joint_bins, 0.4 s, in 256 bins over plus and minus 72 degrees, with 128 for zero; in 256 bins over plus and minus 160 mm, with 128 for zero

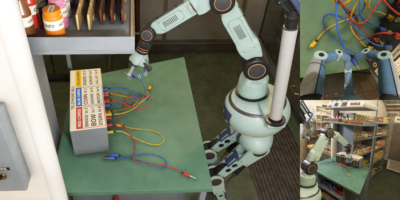R joints 6 19 100 10 37 -12, 545 -32 132, 29 6 -96, 96 -1 29, 6, tips 0 -6 130, 13 11 131, -10 0 129. Torso joints 268. Base. Camera 521 1277 1112, -4 -76 -65, -100 3 2

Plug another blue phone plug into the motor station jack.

142 147 112 186 144 31 0 128 128 128 128 128 128 128 128 128 128 128 128 128
